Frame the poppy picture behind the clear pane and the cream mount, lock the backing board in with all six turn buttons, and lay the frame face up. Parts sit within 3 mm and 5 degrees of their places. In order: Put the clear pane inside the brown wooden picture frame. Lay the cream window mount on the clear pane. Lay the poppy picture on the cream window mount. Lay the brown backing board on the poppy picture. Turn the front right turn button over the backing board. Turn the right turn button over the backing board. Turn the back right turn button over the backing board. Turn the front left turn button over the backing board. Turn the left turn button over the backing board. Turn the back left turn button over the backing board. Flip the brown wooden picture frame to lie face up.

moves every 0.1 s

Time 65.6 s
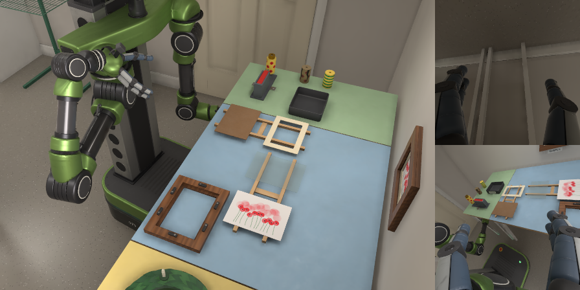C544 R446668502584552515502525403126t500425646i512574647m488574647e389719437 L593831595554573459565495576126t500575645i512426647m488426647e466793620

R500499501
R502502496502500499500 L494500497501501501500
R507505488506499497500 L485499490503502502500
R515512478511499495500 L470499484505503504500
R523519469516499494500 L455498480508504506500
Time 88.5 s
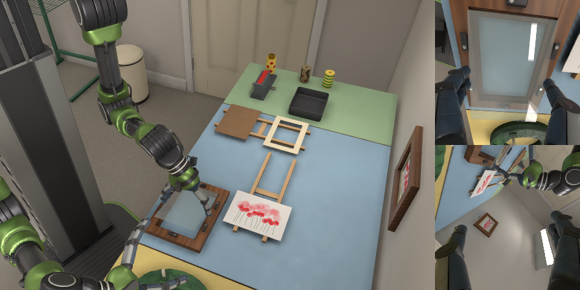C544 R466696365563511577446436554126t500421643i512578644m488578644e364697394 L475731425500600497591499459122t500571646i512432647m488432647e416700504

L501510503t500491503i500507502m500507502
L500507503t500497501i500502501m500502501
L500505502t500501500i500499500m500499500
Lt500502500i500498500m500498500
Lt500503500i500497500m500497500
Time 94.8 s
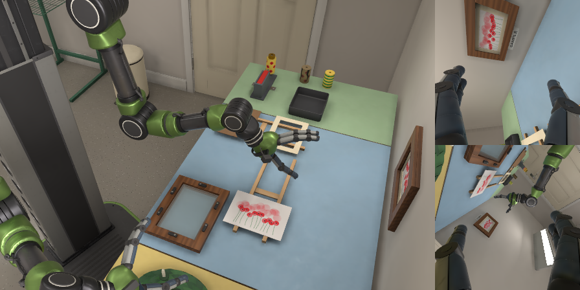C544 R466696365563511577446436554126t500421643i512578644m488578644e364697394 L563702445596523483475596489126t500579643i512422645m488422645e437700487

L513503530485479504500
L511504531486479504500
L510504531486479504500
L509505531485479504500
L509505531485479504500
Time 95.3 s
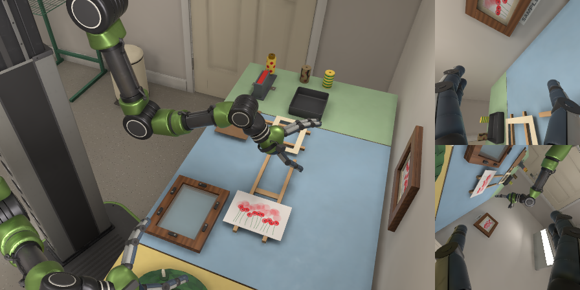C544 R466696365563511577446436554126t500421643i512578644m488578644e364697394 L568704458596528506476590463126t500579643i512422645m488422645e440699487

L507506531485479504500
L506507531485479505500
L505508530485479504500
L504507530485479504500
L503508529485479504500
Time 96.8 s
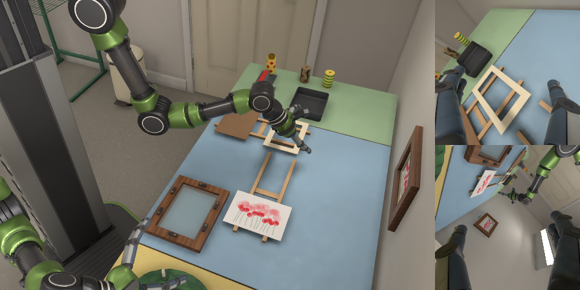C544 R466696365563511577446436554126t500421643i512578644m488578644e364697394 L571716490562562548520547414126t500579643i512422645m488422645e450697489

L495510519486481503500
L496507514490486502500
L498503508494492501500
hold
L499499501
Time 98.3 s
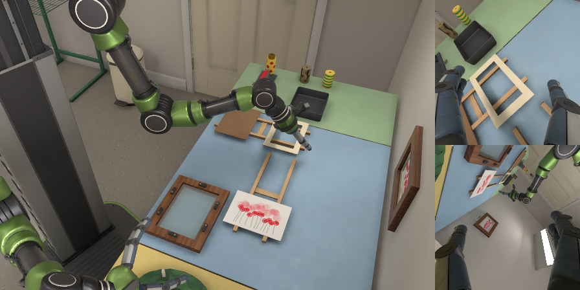C544 R466696365563511577446436554126t500421643i512578644m488578644e364697394 L569719495550571550534537413126t500579643i512422645m488422645e452696490

L497506511490487502500
L496509515486482502500
L496510516485480502500
L495510516484479503500
L495509514484479503500
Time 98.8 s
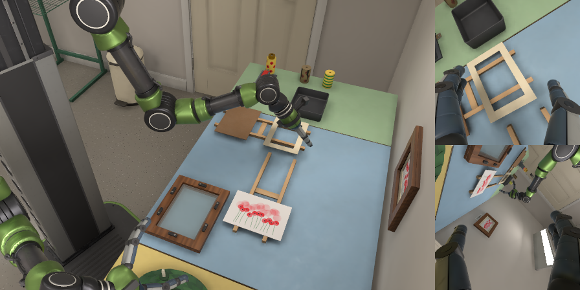C544 R467696365563511577446436554126t500421643i512578644m488578644e364697394 L568723500537580547552524418126t500579643i512422645m488422645e455696491

L495509513484480503500
L495509512484480503500
L495509511484480503500
L495508511484479502500
L495508510484479502500
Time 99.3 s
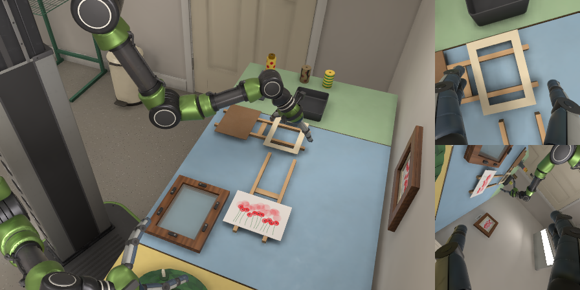C544 R467696365563511577446436554126t500421643i512578644m488578644e364697394 L566727505520592534575509434126t500579643i512422645m488422645e458694494

L495508510484480502500
L495508509485480502500
L494509509485481503500
L495507508488484502500
L496505506490488502500
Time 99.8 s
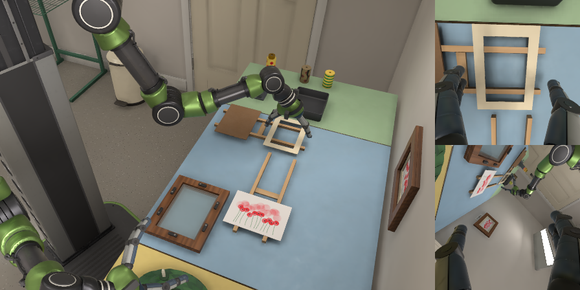C544 R467696366563511577446436554126t500421643i512578644m488578644e364697394 L564731508509598519589501454126t500579643i512422645m488422645e459694496

L497503504494492501500
hold
hold
hold
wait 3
L499505500t500499500i500501500m500501500
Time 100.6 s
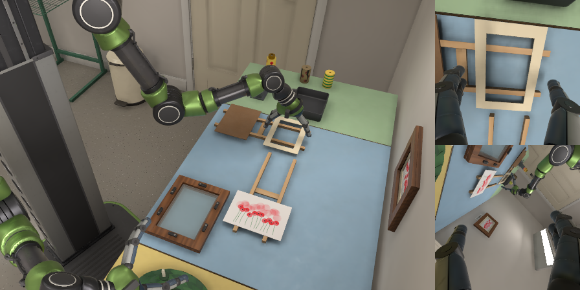C544 R467696366563511577446436554126t500421643i512578644m488578644e364697394 L564732509507599516591500459126t500579643i512422645m488422645e460694497

L499512499
L498517499
L498517499t500499501i500503502m500503502
L498512500t500491502
L499507500i500503502m500503502
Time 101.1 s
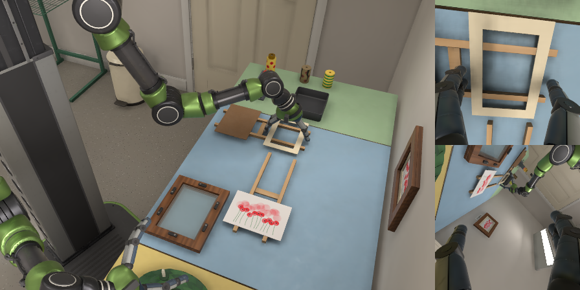C544 R467696366563511577446436554126t500421643i512578644m488578644e364697394 L564738509507598516591500459126t500576644i512425646m488425646e459694497

Lt500494501i500505501m500505501
Lt500495500i500505500m500505500
Lt500499500m500500499
Lt500495502i500500501m500501501
Lt500491503i500504503m500505503
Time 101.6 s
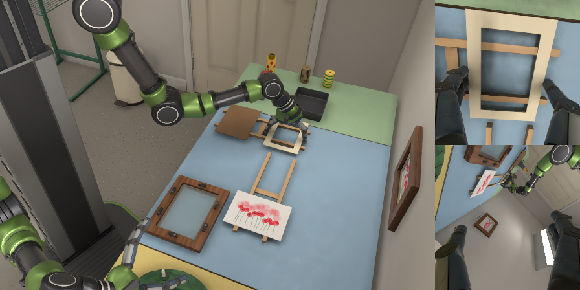C544 R467696366563511577446436554126t500421643i512578644m488578644e364697394 L564739509507598516591500459125t500570645i512428646m488427646e459694497

Lt500487504i500509504m500510504
Li500511503
Lt500489502
Li500509503
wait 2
L499487500
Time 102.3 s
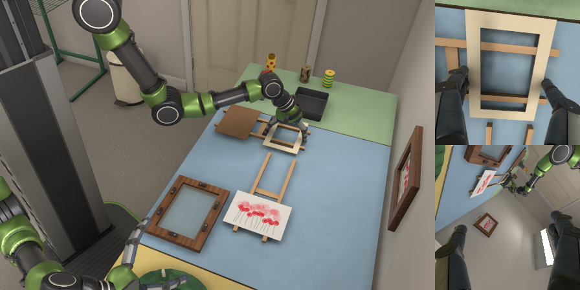C544 R467696365563511577446436554126t500421643i512578644m488578644e364697394 L564738509507599516591500459123t500568646i512428647m488428647e459694497

L499475500501502499500
L500465497505507499500
L501465494509512498500
L503470491513516498500
L503477490515519497500
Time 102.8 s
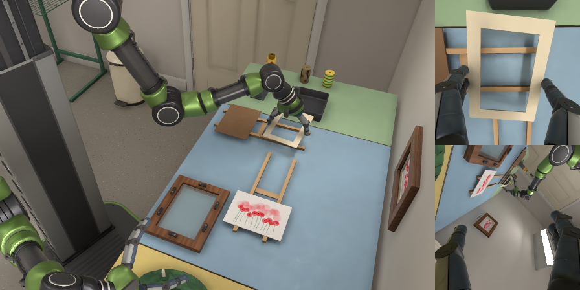C544 R467696366563511577446436554126t500421643i512578644m488578644e364697394 L565728507511597522586502450122t500567646i512428647m488428647e459694496

L504481490516520497500
L503483490516520497500
L503484490516520498500
L503484489516521498500
L503485488516521497500
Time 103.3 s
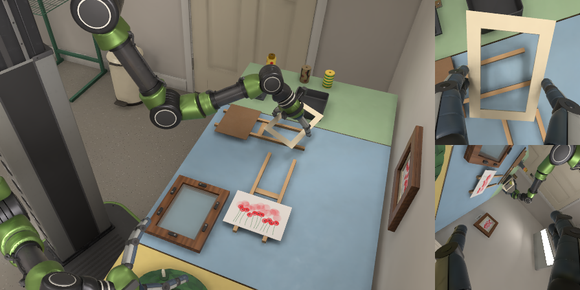C544 R467696366563511577446436554126t500421643i512578644m488578644e364697394 L567720503525588540567513427122t500567646i512428647m488428647e459694493

L503485488516521497500
L503485487515520497500
L503484486515520497500
L503484484515520496500
L503484484516521496500
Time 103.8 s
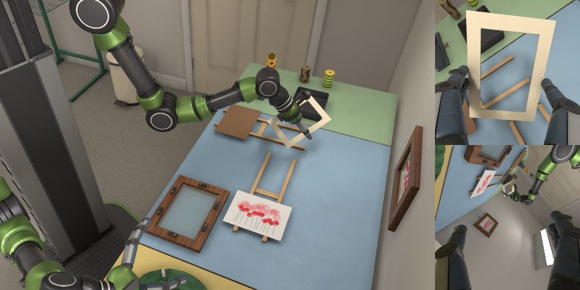C544 R467696365563511577446436554126t500421643i512578644m488578644e364697394 L569714498542577548546527416122t500567646i512428647m488428647e456695491

L503485483516521496500
L503485482516521497500
L503484481515521497500t500489503i500510503m500508503
L503484479515521496500
L502485479515521496500
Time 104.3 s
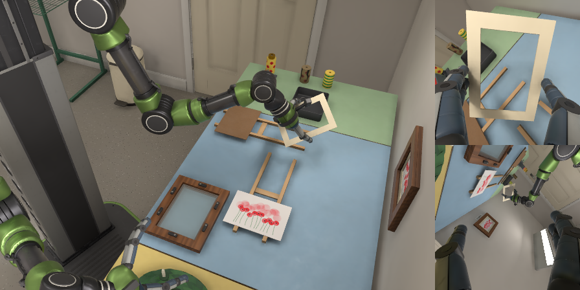C544 R467696365563511577446436554126t500421643i512578644m488578644e364697394 L571708490560564548522544413123t500567646i512428647m488427647e454696489

L502485478515521496500
L502485477515520496500
L501485476515520496500
L500485475515521496500
L499486475515521496500
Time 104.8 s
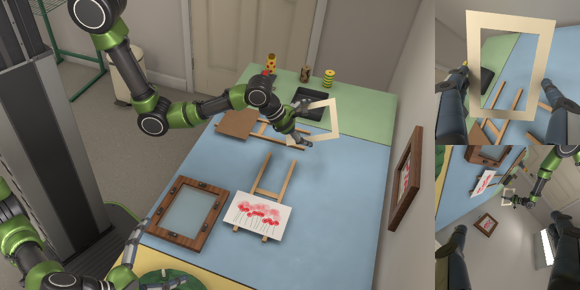C544 R466696365563511577446436554126t500421643i512578644m488578644e364697394 L572703482575552542504560420123t500567646i512428647m488427647e451697487

L498487474516521496500
L497487474515521495500
L496488473515521495500
L496488472515521496500
L495488471515521496500
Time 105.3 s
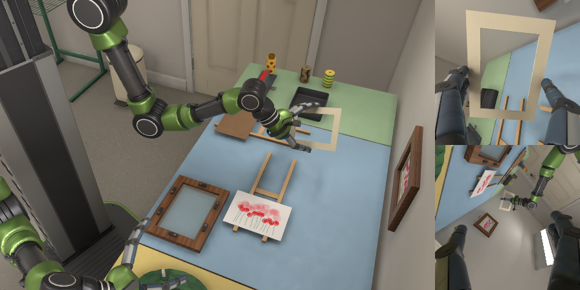C544 R466696365563511577446436554126t500421643i512578644m488578644e364697394 L571697469589538525485577438123t500567646i512428647m488427647e448698486

L494489470515521496500
L493490470515521495500
L492490469515521495500
L491490469515521495500
L490491469515521495500
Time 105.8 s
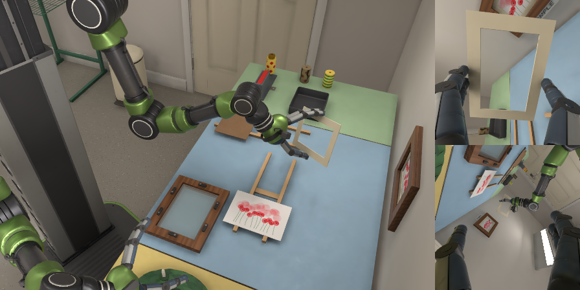C544 R466696365563511577446436554126t500421643i512578644m488578644e364697394 L568693457596528505476589461123t500567646i512428647m488427647e445698485

L488492469515521495500
L487493470514521495500t500488503m500507502
L486494470514521495500
L485494470514521495500
L484495470515521495500
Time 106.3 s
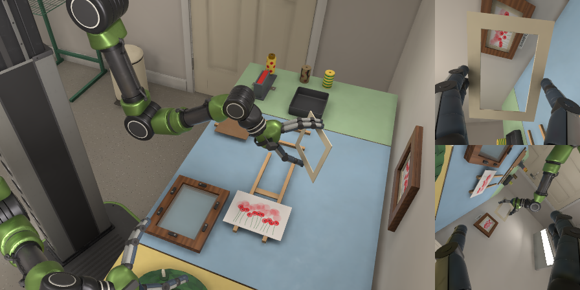C544 R466696365563511577446436554126t500421643i512578644m488578644e364697394 L563691444596522482475596487122t500567646i512428647m488427647e442699485

L482496470515521495500
L481497471515521495500
L480498471514521495500
L479498472514521495500
L478499472514522494500
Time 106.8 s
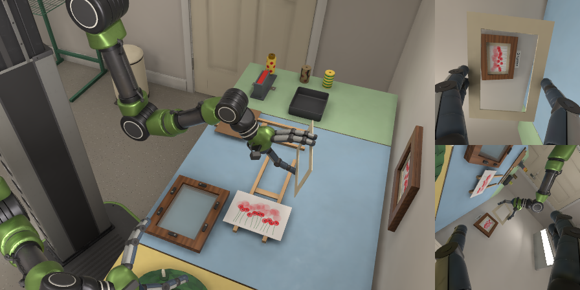C544 R466696365563511577446436554126t500421643i512578644m488578644e364697394 L555690432589521459483598513122t500567646i512428647m488427647e439699485

L477500472515522494500
L476501473515521494500
L476502474515521495500
L475503476514521495500
L474503477514521495500
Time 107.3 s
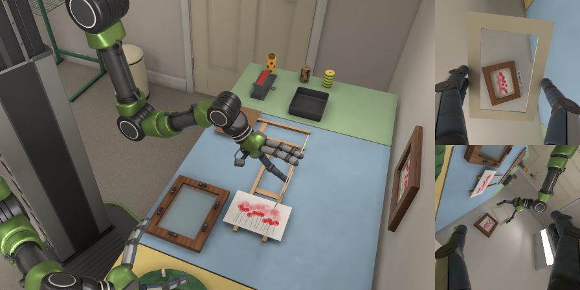C544 R466696365563511577446436554126t500421643i512578644m488578644e364697394 L545691421576525440498593536122t500567646i512428647m488427647e436700485

L474503479514521494500
L473504480514521494500t500489502i500511503
L472505481514521494500
L471506482514521494500
L471507483514521494500
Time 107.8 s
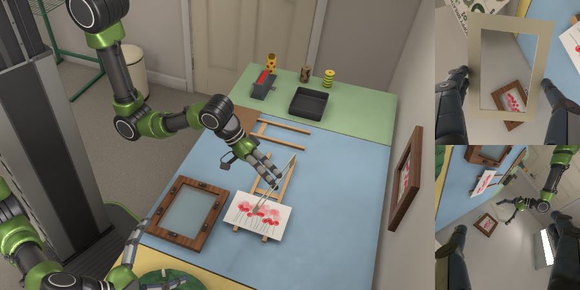C544 R466696365563511577446436554126t500421643i512578644m488578644e364697394 L534693413558532426518584551122t500567646i512428647m488427647e433700486

L470508484514522494500
L470508485514522494500
L470509487514521494500
L470509488515521494500
L470509490515521493500
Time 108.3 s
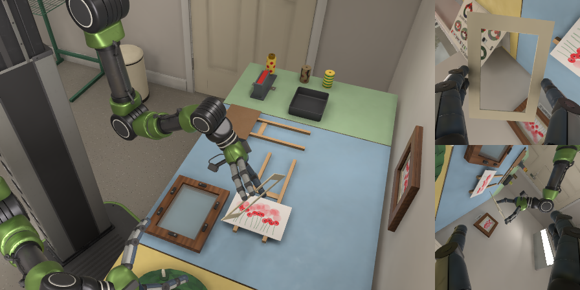C544 R466696365563511577446436554126t500421643i512578644m488578644e364697394 L523697407541542419539572557122t500567646i512428647m488427647e431701487

L470509491514521493500
L471510493514521494500
L472510494514521494500
L472511496514521494500
L472511498514521493500
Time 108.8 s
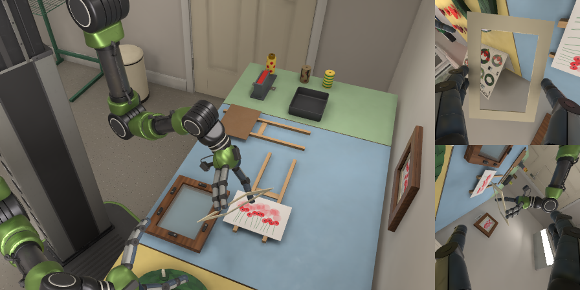C544 R466696365563511577446436554126t500421643i512578644m488578644e364697394 L511701405522555420562556555122t500567646i512428647m488427647e429701488

L472511499514521493500
L472511501514521493500
L473512502514521493500
L473512503514521493500
L474512504514521493500
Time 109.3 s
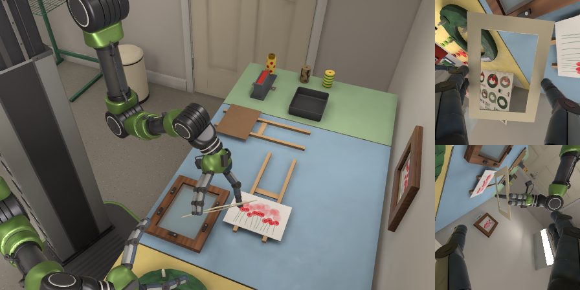C544 R466696365563511577446436554126t500421643i512578644m488578644e364697394 L498707405504570429583537542122t500567646i512428647m488427647e426701490

L476511505514520494500
L483508504510514496500
hold
L496501501502503499500
L498500501
